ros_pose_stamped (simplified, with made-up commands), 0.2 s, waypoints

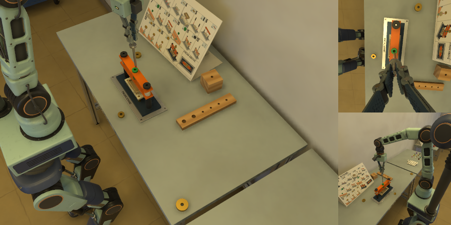R 432 93 327, 0 0 -100, 94 34 0, 9. Base. Camera 70 -792 1168, 29 51 -81, 86 -51 -1
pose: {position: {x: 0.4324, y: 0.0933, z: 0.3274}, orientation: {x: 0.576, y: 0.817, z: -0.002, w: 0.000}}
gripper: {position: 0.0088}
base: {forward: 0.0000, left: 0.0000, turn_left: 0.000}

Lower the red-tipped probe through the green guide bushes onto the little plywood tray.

pose: {position: {x: 0.4279, y: 0.0984, z: 0.3265}, orientation: {x: 0.577, y: 0.817, z: -0.002, w: -0.003}}
gripper: {position: 0.0000}
base: {forward: 0.0003, left: 0.0000, turn_left: 0.000}
